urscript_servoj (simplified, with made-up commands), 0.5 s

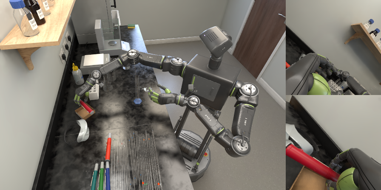R joints 93 81 -109 57 135 -25 -40, 526 -678 92, 34 -2 -94, 93 -17 34, 22, tips 15 30 124, 24 67 126, 6 67 125, -10 43 56, -22 41 51. L joints 73 14 -76 124 11 -38 151, 316 -217 328, -32 -95 -1, -95 32 -7, 46, tips 15 -16 124, 21 -77 125, 4 -77 125, -13 -78 122, -27 -80 109. Torso joints 464. Camera 938 150 989, -57 -42 -71, -59 81 0
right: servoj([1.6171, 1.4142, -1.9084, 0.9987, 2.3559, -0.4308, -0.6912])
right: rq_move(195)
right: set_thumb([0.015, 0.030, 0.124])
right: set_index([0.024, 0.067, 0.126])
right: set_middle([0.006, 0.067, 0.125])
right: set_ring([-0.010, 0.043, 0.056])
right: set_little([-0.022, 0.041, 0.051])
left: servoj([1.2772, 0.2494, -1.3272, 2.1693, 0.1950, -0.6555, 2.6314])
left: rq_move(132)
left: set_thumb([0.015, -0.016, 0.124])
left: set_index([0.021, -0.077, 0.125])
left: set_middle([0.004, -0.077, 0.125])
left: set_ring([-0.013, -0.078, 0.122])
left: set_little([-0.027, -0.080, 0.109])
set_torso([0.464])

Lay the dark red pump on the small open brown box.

right: servoj([1.4598, 1.3619, -1.8257, 0.9099, 2.5555, -0.4206, -0.8918])
right: rq_move(236)
right: set_thumb([0.017, 0.048, 0.118])
right: set_index([0.023, 0.058, 0.123])
right: set_middle([0.006, 0.060, 0.123])
right: set_little([-0.021, 0.041, 0.051])
left: set_thumb([0.015, -0.015, 0.124])
left: set_index([0.021, -0.077, 0.126])
